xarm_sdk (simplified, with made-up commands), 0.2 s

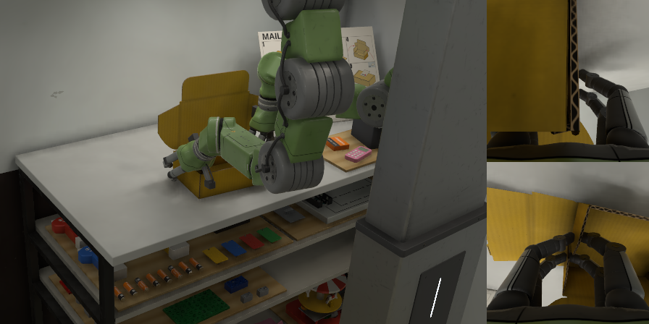R 467 -103 37, 2 1 -100, -11 99 1, 0, tips 18 5 141, 18 18 145, -18 6 141, -18 -8 141. L 526 122 36, 72 -7 -69, 10 100 1, 28, tips 18 22 147, 18 -22 146, -18 -22 146, -18 22 147. Base. Camera -706 965 826, 68 -58 -45, -62 -78 8
right.set_servo_cartesian([467.2, -102.9, 36.6, 179.5, 0.9, -173.4])
right.set_gripper_position(0)
right.move_thumb(18.4, 4.5, 140.6)
right.move_index(18.4, 18.0, 144.9)
right.move_middle(-18.4, 6.0, 140.6)
right.move_ring(-18.4, -8.0, 141.2)
left.set_servo_cartesian([525.7, 121.7, 36.1, 179.5, 46.3, 174.2])
left.set_gripper_position(189)
left.move_thumb(18.4, 22.0, 146.6)
left.move_index(18.4, -22.1, 146.5)
left.move_middle(-18.4, -22.1, 146.1)
left.move_ring(-18.4, 22.2, 146.8)
base.move(0.0, 0.0, 0.0)

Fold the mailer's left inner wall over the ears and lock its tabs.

right.set_servo_cartesian([466.8, -102.9, 35.7, 179.6, 0.8, -173.3])
right.move_thumb(17.8, 16.8, 131.8)
right.move_index(18.4, -0.5, 137.9)
right.move_middle(-18.4, -5.5, 134.8)
right.move_ring(-18.4, 4.9, 134.9)
left.set_servo_cartesian([526.1, 122.2, 42.4, 179.8, 42.9, 174.4])
left.set_gripper_position(188)
left.move_index(18.4, -22.4, 146.4)
left.move_middle(-18.4, -22.2, 146.0)
left.move_ring(-18.4, 22.1, 146.8)
base.move(0.2, -0.1, 0.0)
